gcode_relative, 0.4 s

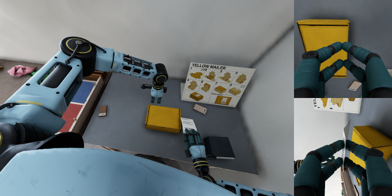R 336 -157 973, 93 29 -23, -22 -7 -97, 0, tips 19 -4 130, 19 7 131, -19 5 130, -19 -6 130. L 475 65 987, 0 1 -100, 99 13 0, 0, tips 19 5 130, 19 -8 131, -19 -5 130, -19 8 130. Base. Camera 121 19 1549, 52 15 -84, 28 -96 0

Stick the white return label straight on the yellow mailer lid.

T1 G91 G1 X43.8 Y87.3 Z-1.8 A-0.1 B0.4 C-1.4 S0.0
T1 M100 (index) 0.0 -0.1 -1.4
T2 G91 G1 X1.9 Y-40.9 Z-12.4 A-0.5 B2.2 C0.0 S0.3
